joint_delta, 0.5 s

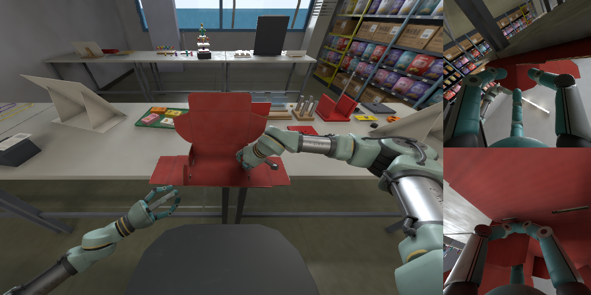R joints 83 38 -93 112 -141 76 117, 544 -96 15, 41 26 -87, -54 84 0, 0, tips 0 -8 143, 3 1 143, -9 6 145. L joints -16 54 -20 123 -17 15 -43, 391 180 10, 67 -75 0, 75 67 3, 42, tips 0 29 146, 25 -15 146, -25 -14 146. Torso joints 246. Base. Head 0 42. Camera 104 1 508, 74 0 -68, 0 -100 0

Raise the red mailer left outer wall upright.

R487498496489508489494534t500524484i470484470m533481469 L612530404447467510517506t500503500i503499500m497498500 B500500500
